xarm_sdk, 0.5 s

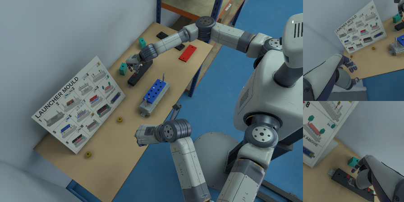R 713 -90 93, 0 0 -100, 99 -17 0, 8, tips 15 30 125, 15 63 126, 7 44 74, -10 40 66, -21 39 60. L 450 319 243, -1 0 -100, -100 -9 1, 23, tips 14 -28 125, 24 -65 125, 6 -66 126, -10 -40 66, -22 -39 60. Base. Camera 324 591 1045, 19 -48 -86, -93 -37 0
right.set_servo_cartesian([713.1, -89.6, 93.4, -179.9, -0.1, 80.1])
right.set_gripper_position(72)
right.move_thumb(14.9, 30.3, 124.8)
right.move_index(15.2, 63.2, 125.6)
right.move_middle(6.6, 43.7, 73.8)
right.move_ring(-10.2, 40.0, 65.7)
right.move_little(-21.3, 38.6, 59.5)
left.set_servo_cartesian([449.5, 319.5, 243.5, 179.6, 0.1, -84.9])
left.set_gripper_position(201)
left.move_thumb(14.5, -27.8, 124.6)
left.move_index(23.7, -65.0, 125.0)
left.move_middle(5.9, -65.9, 125.7)
left.move_ring(-10.0, -39.9, 66.0)
left.move_little(-21.5, -39.1, 59.5)
base.move(0.0, 0.0, 0.0)

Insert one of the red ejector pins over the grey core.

right.set_servo_cartesian([713.7, -88.2, 69.0, -180.0, -0.1, 80.1])
right.set_gripper_position(71)
right.move_thumb(14.9, 30.4, 124.8)
right.move_index(15.2, 63.5, 125.8)
right.move_middle(6.6, 44.0, 73.0)
right.move_ring(-10.2, 39.9, 65.7)
right.move_little(-20.9, 38.6, 59.6)
left.set_servo_cartesian([449.8, 319.7, 243.3, 179.6, 0.1, -84.9])
left.set_gripper_position(203)
left.move_thumb(14.6, -27.3, 123.8)
left.move_index(23.8, -65.0, 125.0)
left.move_middle(5.9, -66.3, 124.9)
left.move_ring(-10.0, -39.9, 65.8)
left.move_little(-21.1, -39.2, 58.9)
base.move(0.1, 0.0, 0.0)
